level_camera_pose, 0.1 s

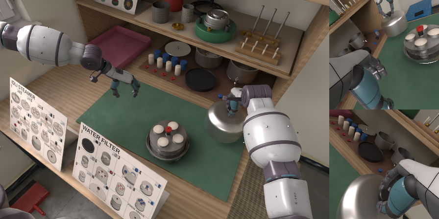R 344 722 598, 0 100 0, 20 0 98, 26, tips 22 34 153, 34 80 154, 9 81 154. L -174 738 703, 0 100 1, -98 0 -21, 63, tips 21 -16 153, 34 -100 155, 9 -100 155. Base. Camera 926, 3 77 63, 100 -3 0
R586680400500600500520500598026t500500500i500500500m500500500 L456685426500600501402500479063t500500500i500500500m500500500 B500500500

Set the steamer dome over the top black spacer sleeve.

R581667398500600500515500599011t502522494i498489497m500489496 L456685426500600501402500479064m500501500
